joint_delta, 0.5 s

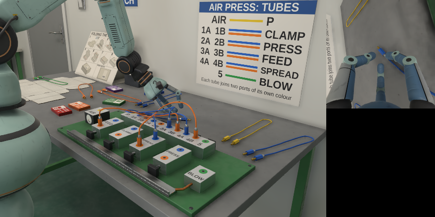R joints 11 45 111 -109 36 -23, 501 -251 35, 30 -65 -70, -30 63 -71, 27, tips 0 -22 147, 19 11 147, -18 11 147. Torso joints 292. Base. Camera -382 -778 406, 78 52 -34, 55 -83 0

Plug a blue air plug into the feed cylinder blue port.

R506538453533518485500t500500500i501500500m500500500 B500500500
